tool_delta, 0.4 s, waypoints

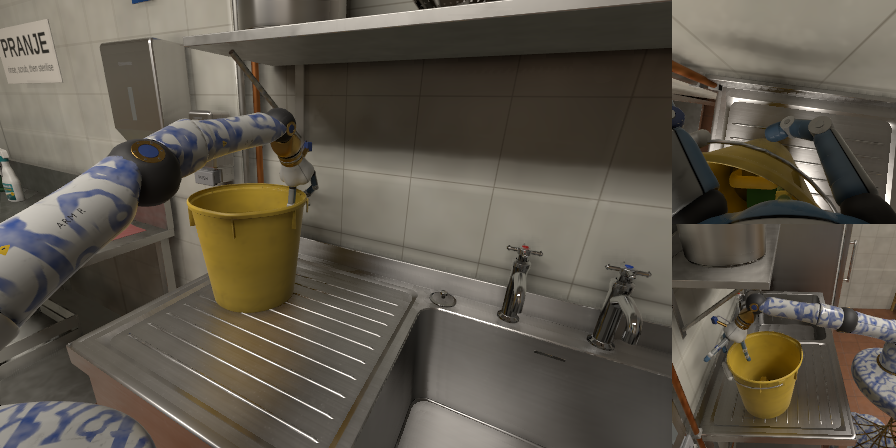R -78 234 876, 19 81 55, 66 31 -68, 142, tips 0 -112 126, -12 -7 124, -98 57 126. Camera 1356, 1 33 94, 100 -3 0

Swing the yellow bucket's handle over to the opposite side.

R481507510500500500500t500500501i499499497m497502496
